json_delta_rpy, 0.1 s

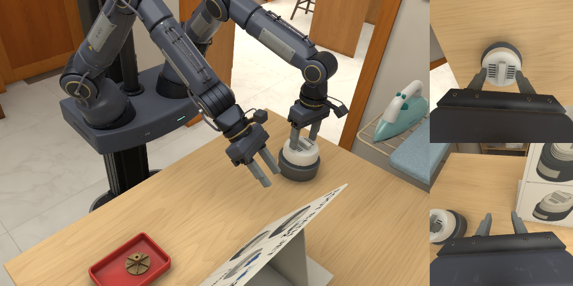R 645 -32 969, 68 19 -71, 27 -96 0, 44. L 600 164 949, 0 0 -100, -14 -99 0, 66. Base. Camera 1019 -581 1591, -56 54 -63, 68 74 3

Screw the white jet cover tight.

{"left": {"position": {"x": 0.5, "y": 0.4, "z": 0.0}}}
